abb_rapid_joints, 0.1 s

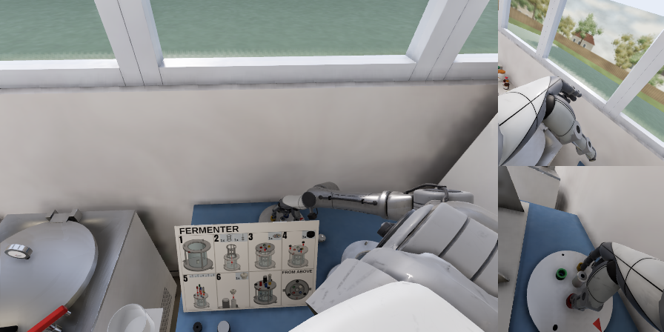R joints 0 59 -33 85 84 -24 -23, 456 -498 788, -5 16 -99, 95 31 1, 36, tips 13 19 133, 18 95 135, 7 47 78, -11 44 69. L joints 52 67 -3 125 -106 70 -81, 529 146 1511, 27 -85 -45, -96 -26 -7, 104, tips 9 10 133, 25 -112 135, 6 -113 135, -11 -113 131. Torso joints 921. Base. Head -38 44. Camera 119 -49 1624, 57 -44 -70, -61 -79 0
T_ROB_R: MoveAbsJ [-0.3,59.1,-33.1,84.7,84.0,-23.8,-23.0], vmax, fine, tool0;
T_ROB_R: g_MoveTo 36.4;
T_ROB_R: Set_thumb [13.4,18.6,133.4];
T_ROB_R: Set_index [17.7,95.2,134.9];
T_ROB_R: Set_middle [6.8,47.3,78.0];
T_ROB_R: Set_ring [-10.8,43.6,68.9];
T_ROB_L: MoveAbsJ [51.8,66.9,-3.1,125.3,-105.6,70.0,-81.2], vmax, fine, tool0;
T_ROB_L: g_MoveTo 103.7;
T_ROB_L: Set_thumb [8.8,9.9,133.1];
T_ROB_L: Set_index [24.9,-112.5,134.8];
T_ROB_L: Set_middle [6.5,-112.5,135.3];
T_ROB_L: Set_ring [-11.4,-113.3,131.3];
Set_torso [921.3];
Set_base [0.0,0.0,0.0];
Set_head [-37.9,44.0];

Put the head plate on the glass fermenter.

T_ROB_R: MoveAbsJ [-3.1,59.3,-31.5,84.1,84.0,-21.5,-18.6], vmax, fine, tool0;
T_ROB_R: g_MoveTo 42.9;
T_ROB_R: Set_thumb [11.3,10.2,133.9];
T_ROB_R: Set_index [16.1,90.4,135.0];
T_ROB_R: Set_middle [6.8,47.4,78.4];
T_ROB_R: Set_ring [-10.8,43.3,69.0];
T_ROB_L: MoveAbsJ [52.1,66.8,-3.3,125.2,-105.7,70.1,-81.1], vmax, fine, tool0;
Set_base [0.1,0.1,0.0];
